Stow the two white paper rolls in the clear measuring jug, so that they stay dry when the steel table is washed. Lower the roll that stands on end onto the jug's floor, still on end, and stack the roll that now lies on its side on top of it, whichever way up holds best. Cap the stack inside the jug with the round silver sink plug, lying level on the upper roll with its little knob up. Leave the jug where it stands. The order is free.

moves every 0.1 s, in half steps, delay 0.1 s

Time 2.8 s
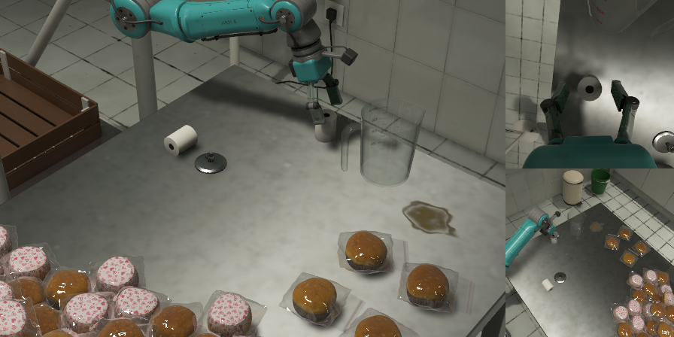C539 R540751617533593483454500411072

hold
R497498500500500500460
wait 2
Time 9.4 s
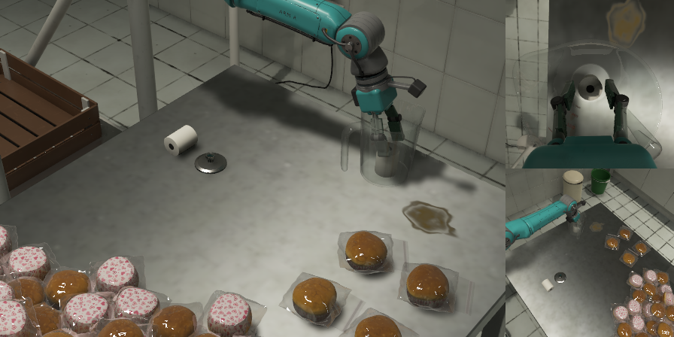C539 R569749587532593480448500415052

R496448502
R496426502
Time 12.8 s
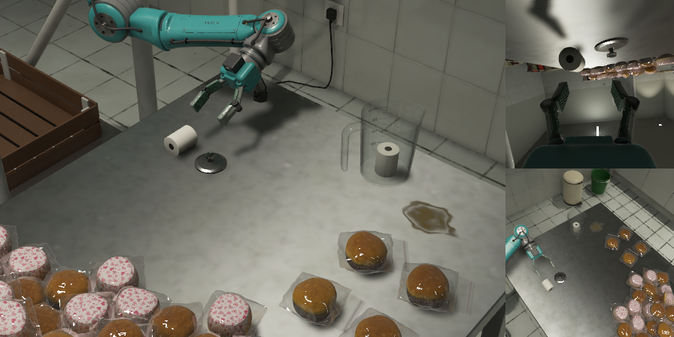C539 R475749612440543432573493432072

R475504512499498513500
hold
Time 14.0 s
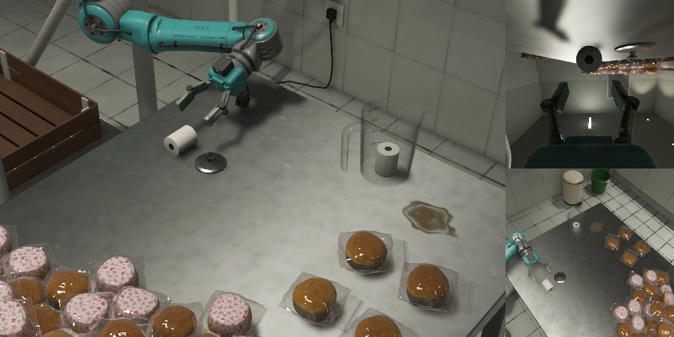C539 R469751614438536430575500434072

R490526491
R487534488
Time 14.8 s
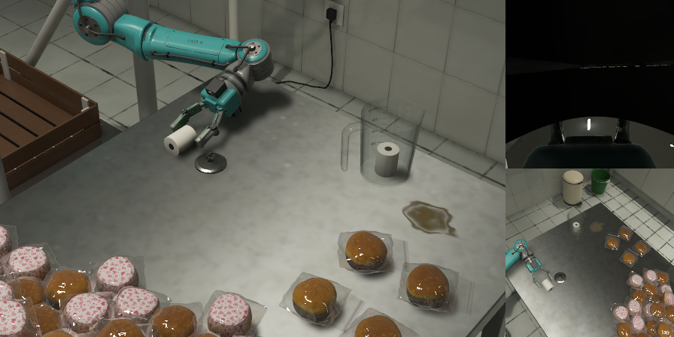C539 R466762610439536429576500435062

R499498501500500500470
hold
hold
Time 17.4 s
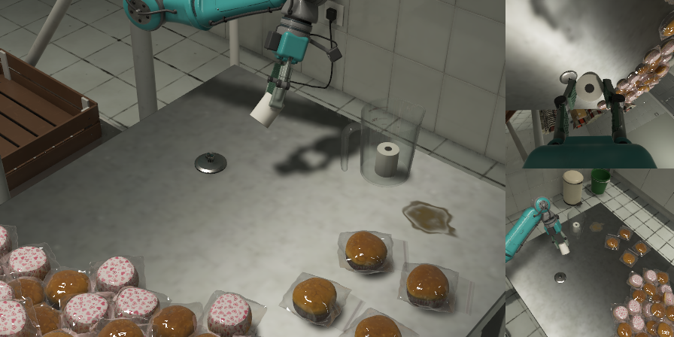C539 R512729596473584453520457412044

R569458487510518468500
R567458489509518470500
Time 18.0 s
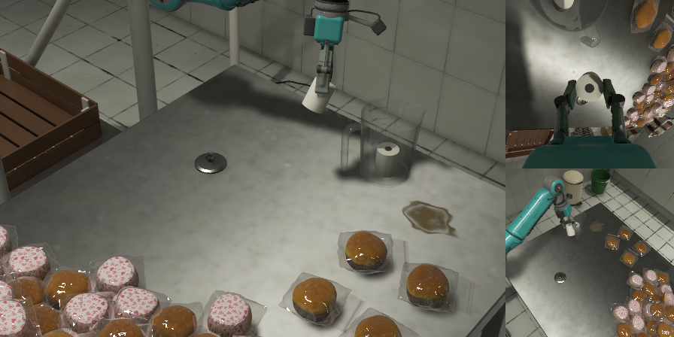C539 R536717592494594467485467407044

R566476490511518470500
R566482490511518470500
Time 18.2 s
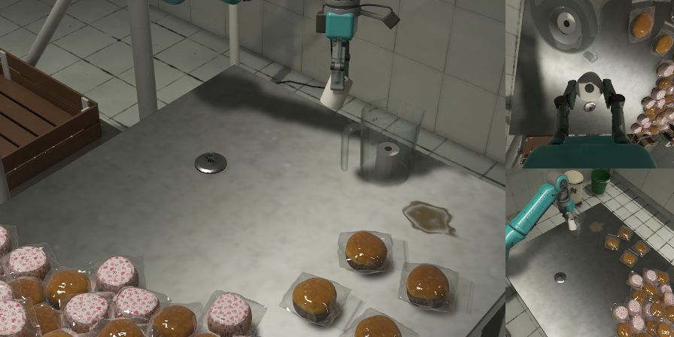C539 R544714590502596472475473407044

R565490492510518471500
R565498492510520471500
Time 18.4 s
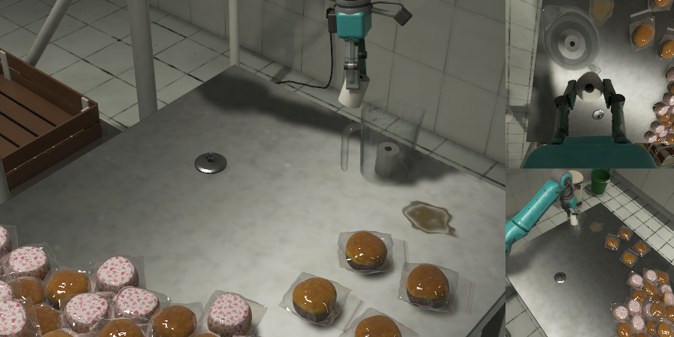C539 R552712589511596476466481408044

R563506493510518471500
R558510493509516473500
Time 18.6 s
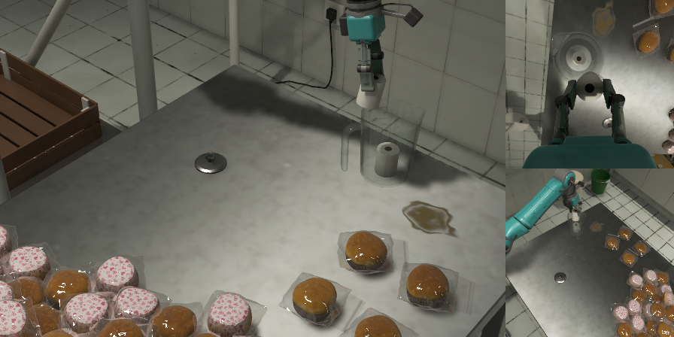C539 R559713588519596478457488411044

R542510495508514477500
R528504496505510486500
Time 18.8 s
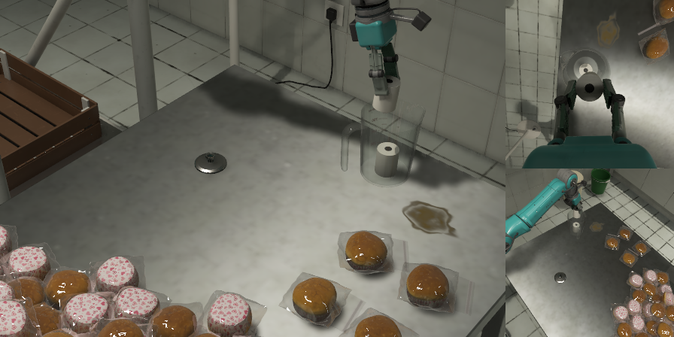C539 R565714588526594480451496413044

R513502498502504491500
hold
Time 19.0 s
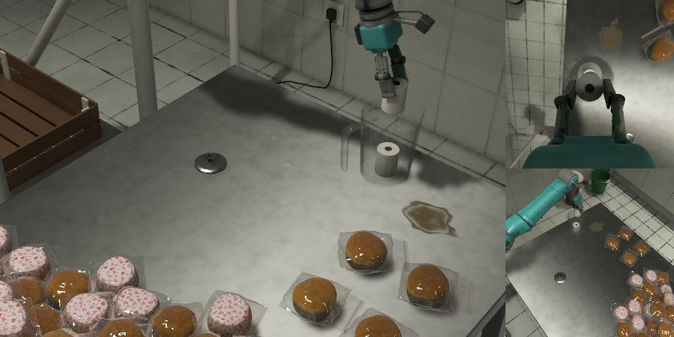C539 R568715587530594481448500415044

hold
hold
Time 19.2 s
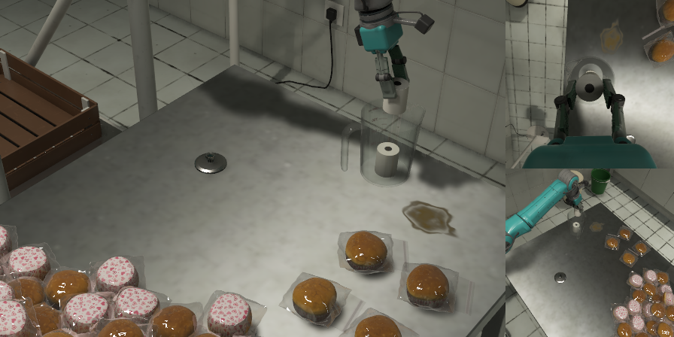C539 R568715587531593481448500415044

R499518501
R499538501
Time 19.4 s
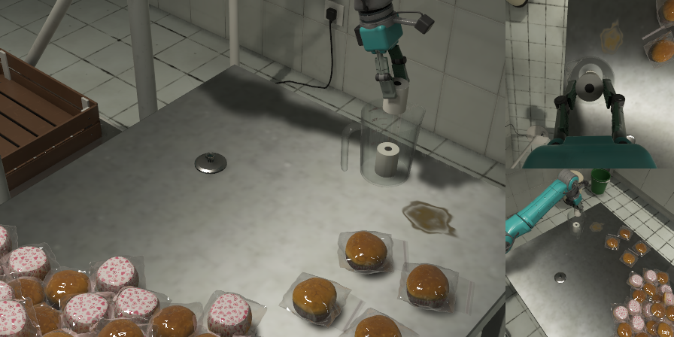C539 R568715587531593481448500415044

R499550501
R499556501
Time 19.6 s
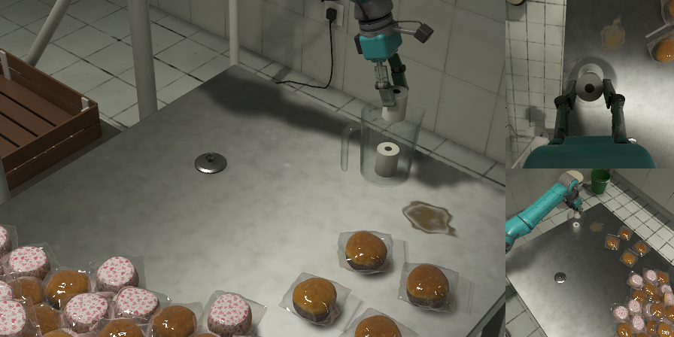C539 R568720587531593481448500415044

R499560501
R499556501
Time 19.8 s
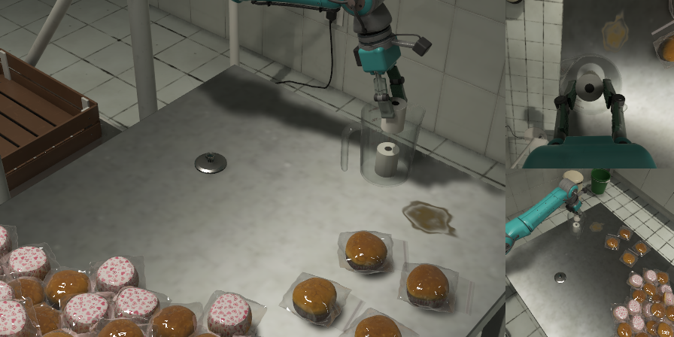C539 R568728587531593482448500415044

R497546500
R497534500
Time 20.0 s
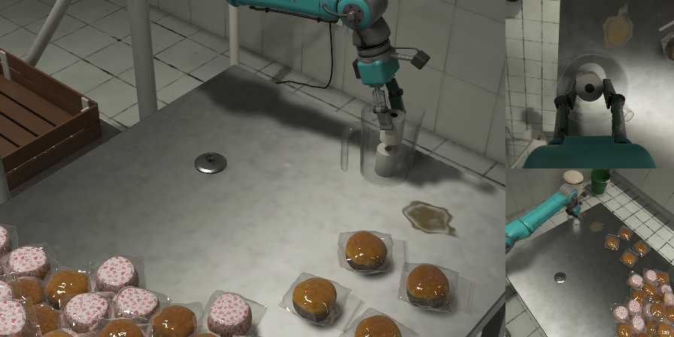C539 R569735587531593482448500415044

R497524500
R497514503
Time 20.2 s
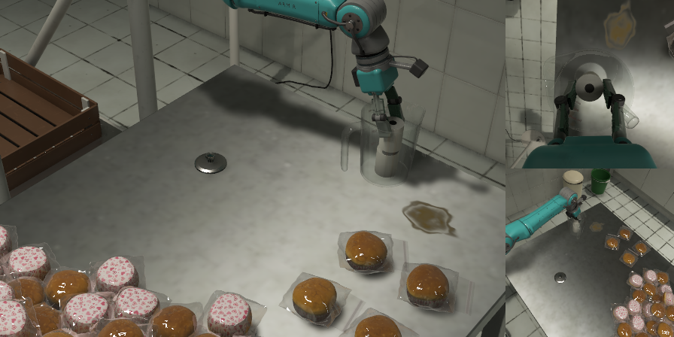C539 R568739587531593481448500415044

R497504503
hold
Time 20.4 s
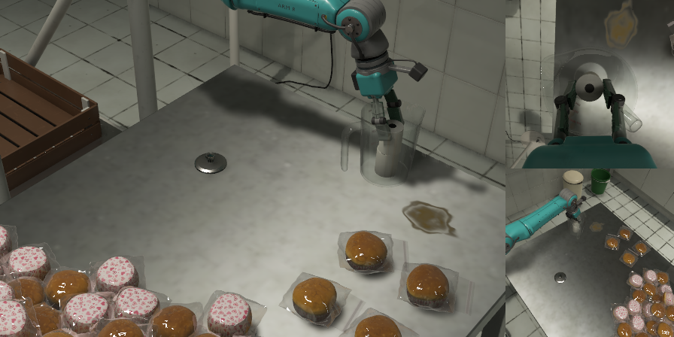C539 R568740587531593481448500415044

hold
R499500501500500500510
R499500501500500500508
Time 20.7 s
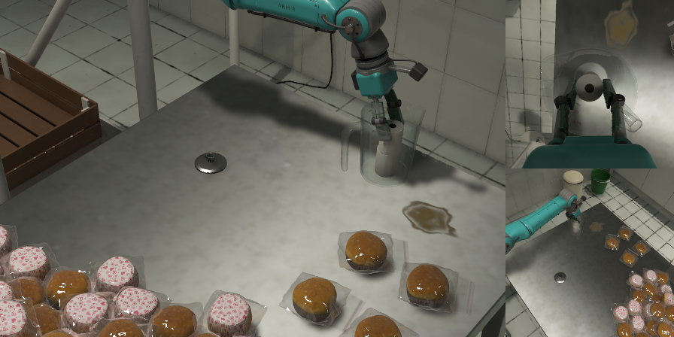C539 R568740587531593481448500415044

hold
hold
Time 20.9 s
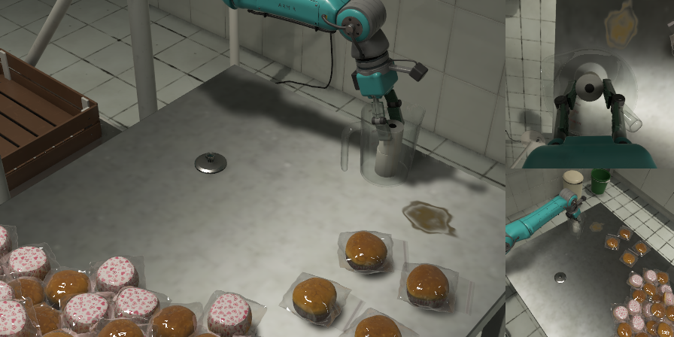C539 R569740587531593482448500415044

hold
hold
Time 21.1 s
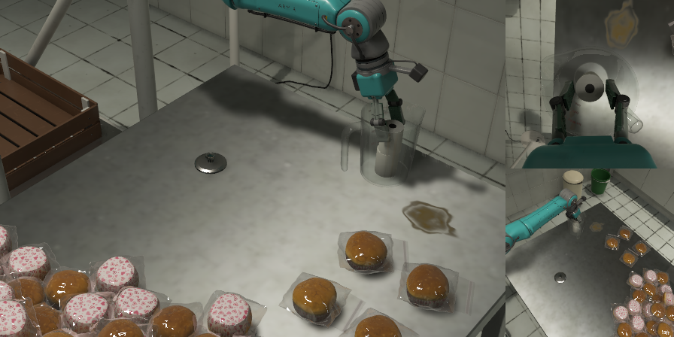C539 R569740587531593482448500415054

R497484500
R497464500
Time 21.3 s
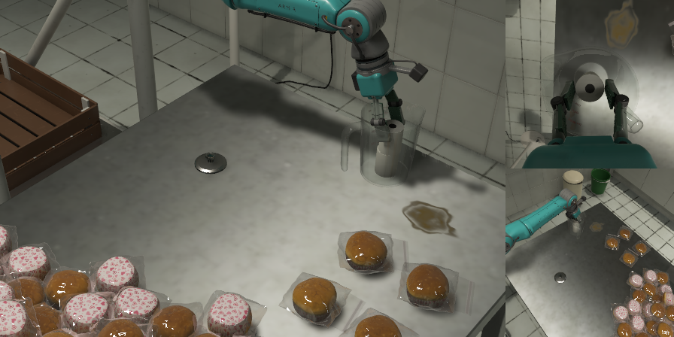C539 R569740587531593481448500415052

R496442502
R493422502500502500500
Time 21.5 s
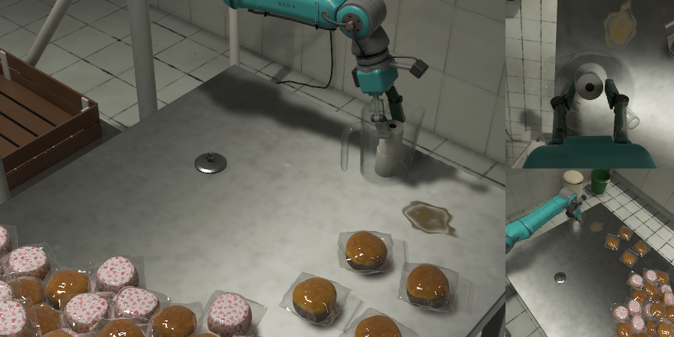C539 R569738587531593481448500415052

R470428500501504501492
R432452503504508504500
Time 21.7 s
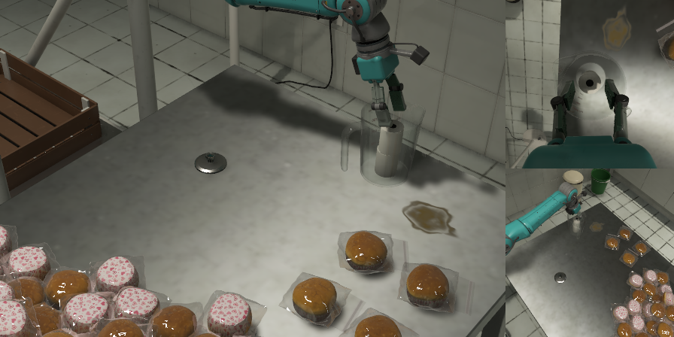C539 R568729587531593481447500415052

R405482505506512505500
R398502504504512504500
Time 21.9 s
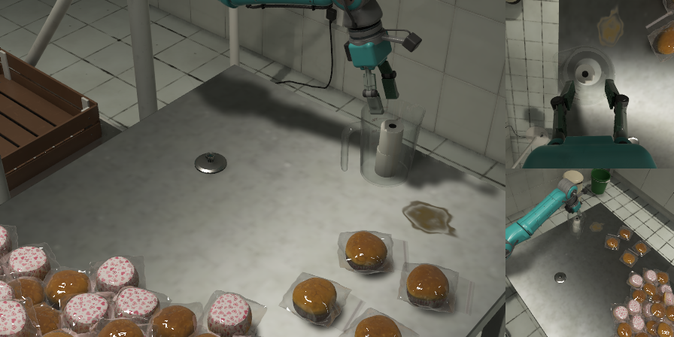C539 R561723587529594482445501416052

R397518503503510506500
R398526504503510506500
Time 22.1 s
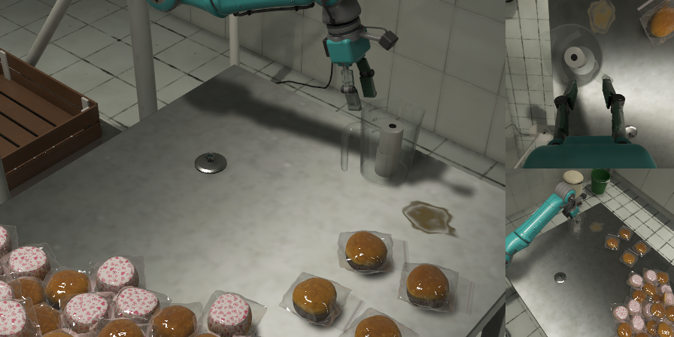C539 R550723588528594482441501419044

R397530506503510503500
R398534507503508503500
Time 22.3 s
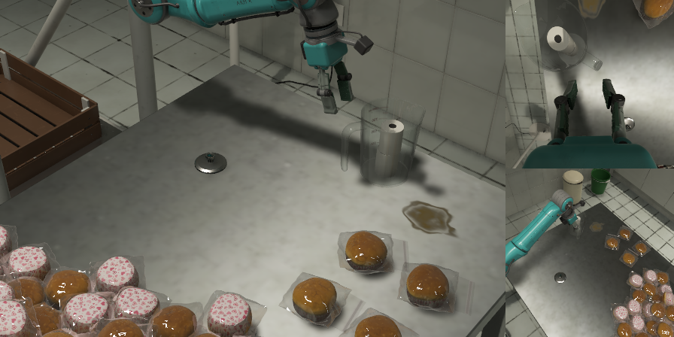C539 R539726588526595481438501421044

R400536506502508504500
R401536507502508504500
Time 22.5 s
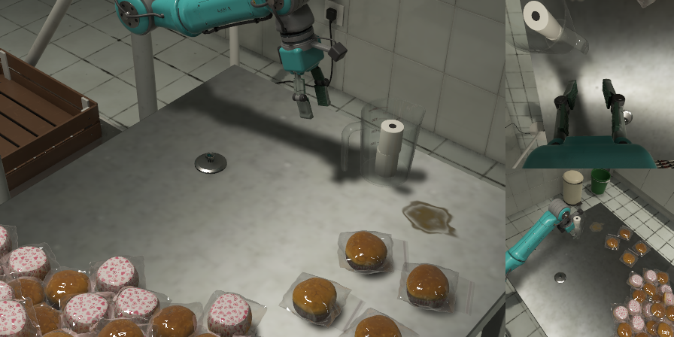C539 R528729589525595481436502423044

R400536508502508504500
R401536510500508503500
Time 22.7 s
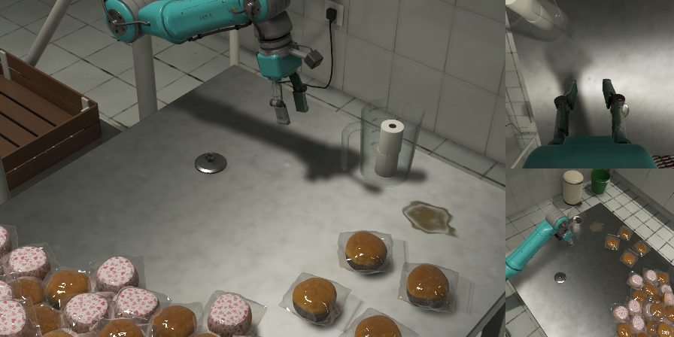C539 R520732589524595481434501425044

R403538508500508503500
R401538510503508503500
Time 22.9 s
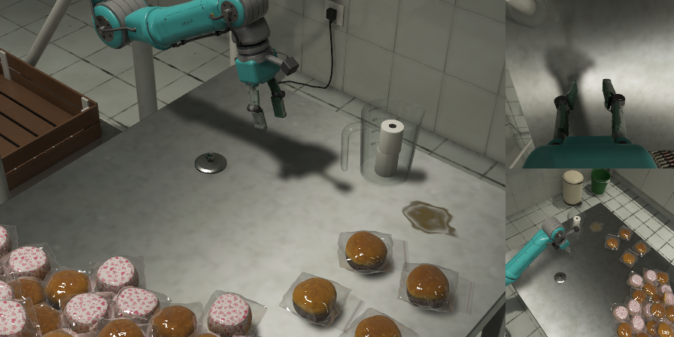C539 R506737591522596480431501427044

R403536508501508501500
R407532510500508503500
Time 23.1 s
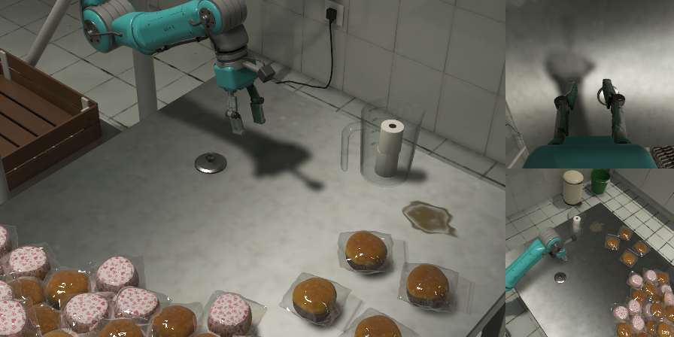C539 R498741591521596480430501429044

R424528509500506503500
R445520507500504503500
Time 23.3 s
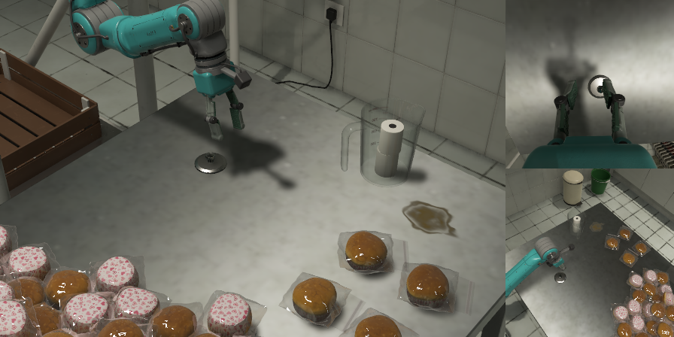C539 R485745593520596480427501431044

R466510504
R486502503500502500500
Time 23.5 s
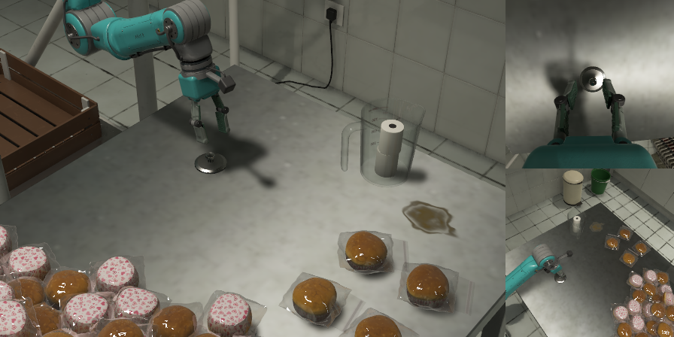C539 R480748593519596479426500432044

hold
hold
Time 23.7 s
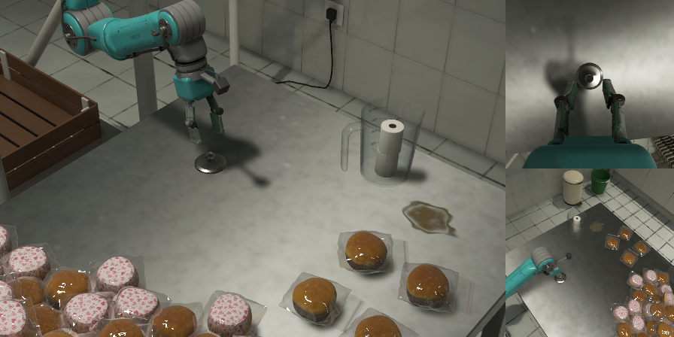C539 R477748593519596479426500433044

R500514500
R500530500
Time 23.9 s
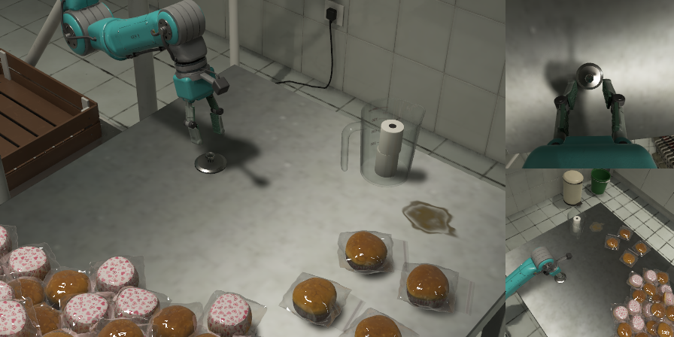C539 R477748593519596479426500433044

R500538500
R503540500
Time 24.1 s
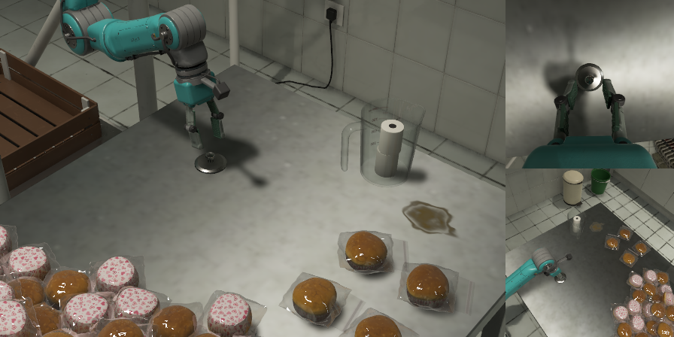C539 R477752593519596479426500433044

R501536501
R500528500
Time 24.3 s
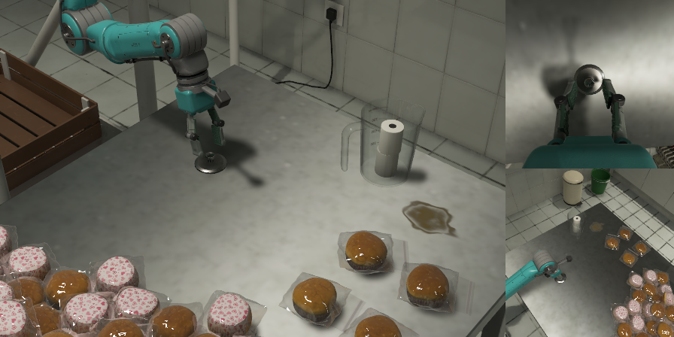C539 R478757593519596479426500433044

R500514500500500500500
hold
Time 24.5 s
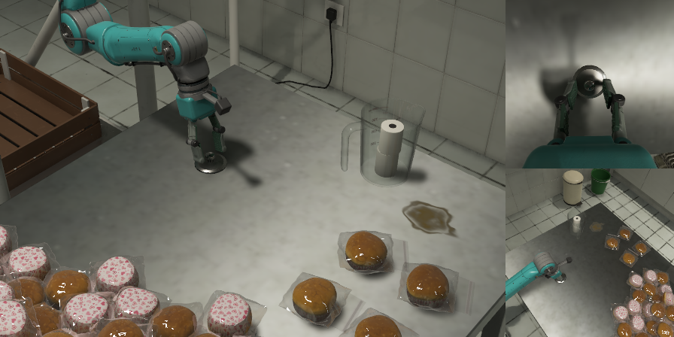C539 R478761593519596479426500433044

hold
R499498501500500500465
hold
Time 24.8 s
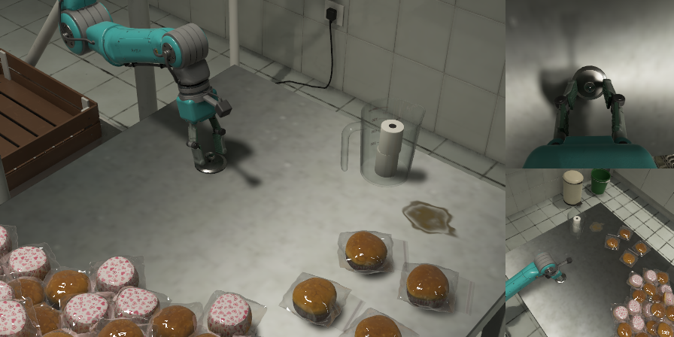C539 R478761593518596480426500433044

hold
hold
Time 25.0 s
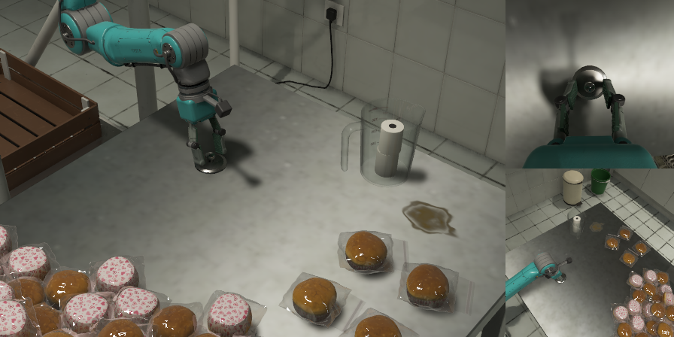C539 R478761593518596480426500433043

hold
hold
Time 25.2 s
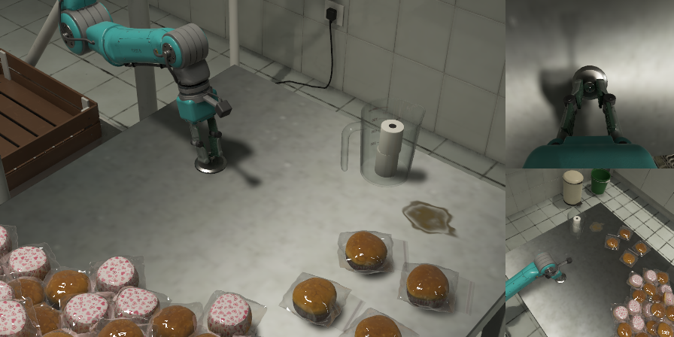C539 R478761593518596480426500433020

hold
hold
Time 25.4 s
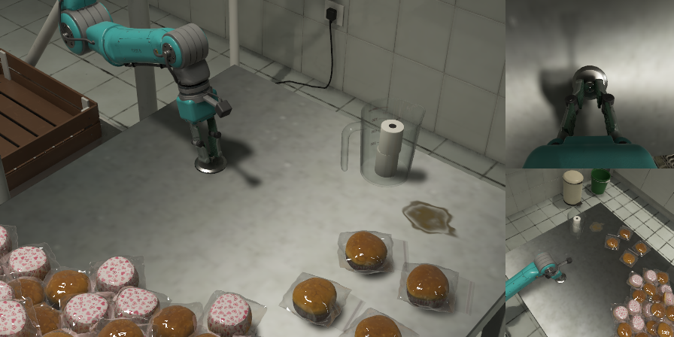C539 R478761593518596480426500433019

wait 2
R503478500500498500500
R510456498
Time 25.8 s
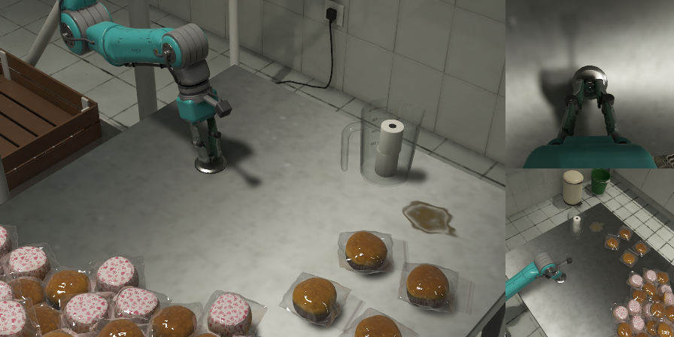C539 R478761593518596480426500433019

R528440493503496503500
R549434488504492504500
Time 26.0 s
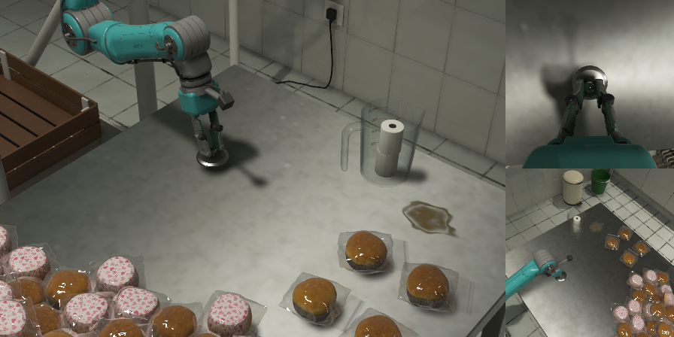C539 R480755593518596480426500432019

R566434484503492503500
R574438484504494501500
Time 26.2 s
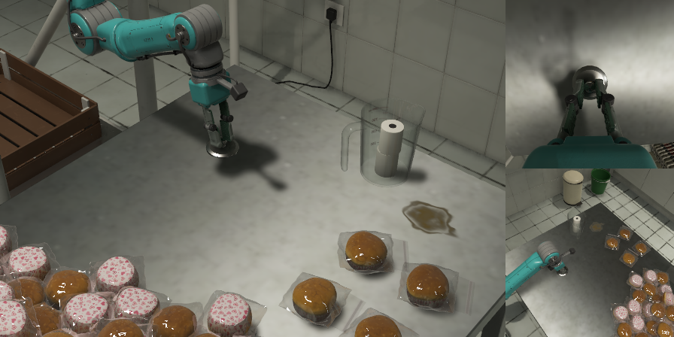C539 R486748591517597482429500430019

R580440484503494500500
R580442484501492501500
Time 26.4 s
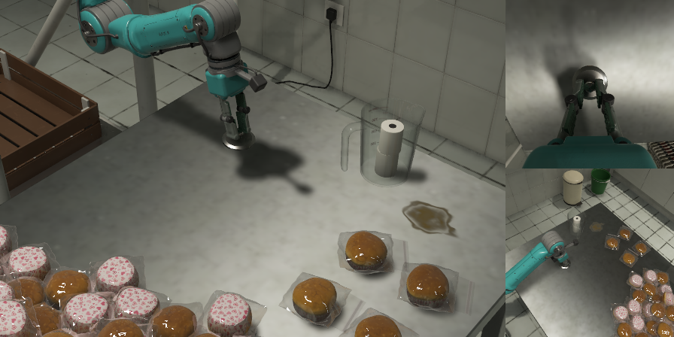C539 R495741589517597484430500428019

R583446484501492501500
R583448484503494500500
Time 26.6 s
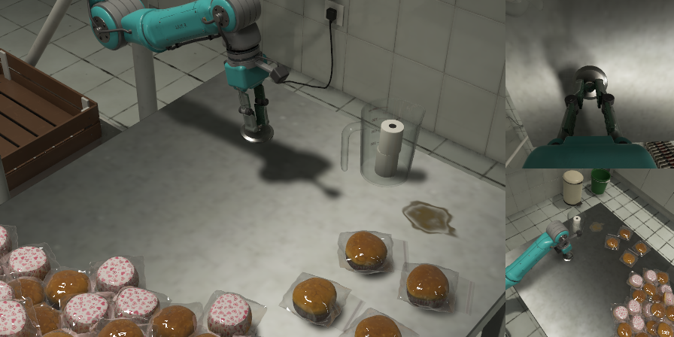C539 R504735587516598485433500426019

R584448488501494499500
R584450488499494499500
